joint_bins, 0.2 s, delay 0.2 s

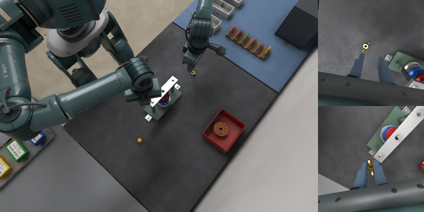R joints 95 31 -96 101 -86 86 -70, 444 -94 147, -1 0 -100, 63 77 -1, 15. L joints 91 38 -101 99 -91 79 70, 468 156 91, 1 -1 -100, 16 -99 1, 32. Torso joints 430. Base. Camera 677 -271 864, -24 26 -94, 76 65 -2

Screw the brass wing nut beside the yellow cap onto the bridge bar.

127 128 128 128 127 127 128 18 122 127 131 126 123 129 126 73 130 128 128 128
